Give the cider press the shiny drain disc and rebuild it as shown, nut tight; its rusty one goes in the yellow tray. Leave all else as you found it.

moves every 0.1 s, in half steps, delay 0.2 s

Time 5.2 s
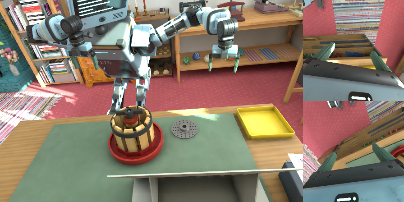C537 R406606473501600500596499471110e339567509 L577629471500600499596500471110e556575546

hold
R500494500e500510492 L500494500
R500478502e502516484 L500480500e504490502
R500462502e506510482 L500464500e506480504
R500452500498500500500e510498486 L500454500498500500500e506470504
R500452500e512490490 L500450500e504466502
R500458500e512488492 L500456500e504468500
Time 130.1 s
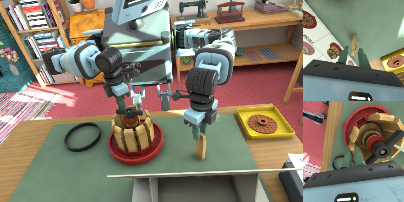C537 R458621401500600501556501417010e391578438 L527628364500600500573499569030e561575433

R500526500500500500520
R500516502
hold
hold
R500496500 L500496502
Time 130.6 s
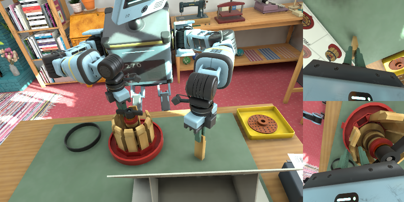C537 R458626401501600501556501417030e390581437 L527630364500600500573499569010e561577433

R500476500 L492482508
R500454500 L482466516500498500500
R500438500 L461458537500496500500
R496432498 L441462555500494500500
R480440494502498498500 L429470566500494500500
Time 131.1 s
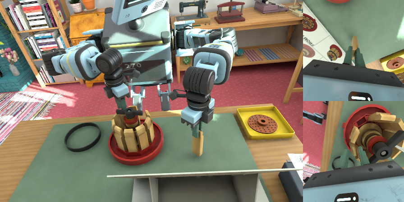C537 R458618401500600501556501417030e391576438 L523624368500600500572500570010e563573434

R462458489504494496530e478472512 L426478570502494500500
R435486477508490494500e454490517 L424480570502492500500
R415510472510488490500 L424480570500492500500
R407534470510488490500 L424484570500494500500e482472504
R409546470510488490500 L426484570502494502500e476468505
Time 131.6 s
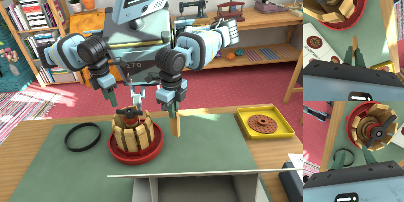C537 R444610397506600506562502421060e383573441 L503618387501600500567499575010e562566436

R413554474510488490500 L428488570502492502500e472476501
R415560474510488492500 L429492566500492500500
R417560474508488492500 L441496553500494500500
R417560474508488490500 L461500537
R415558472510488490500 L480500518
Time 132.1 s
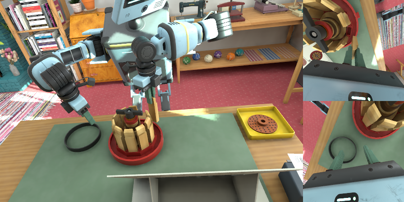C537 R420624390514598516571502429060e371584444 L484615405501600500562499579010e555559437

R417560472510488492500
R417560474508488492500 L500500500
R421556476508488492500
R436544479506492494500
R456532485504494496500
